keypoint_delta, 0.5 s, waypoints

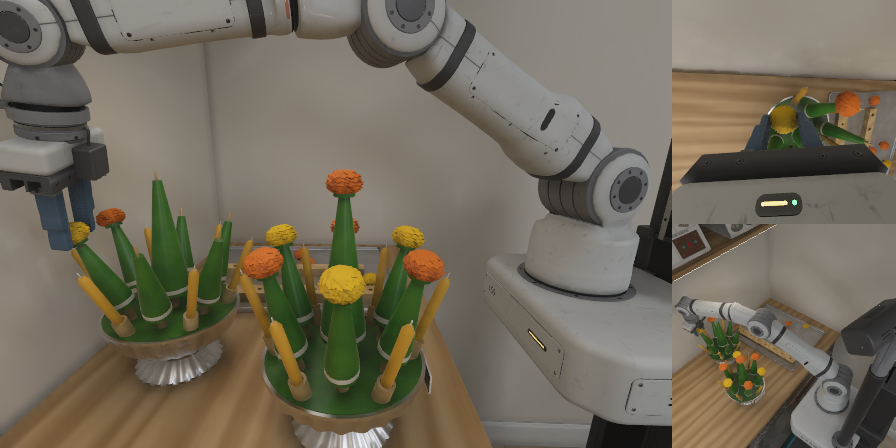R -329 121 410, -16 97 19, -8 -20 98, 38. Base. Camera 1156, 0 26 96, 100 0 0

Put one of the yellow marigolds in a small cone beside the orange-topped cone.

R499502502502500502503503493 B500500500
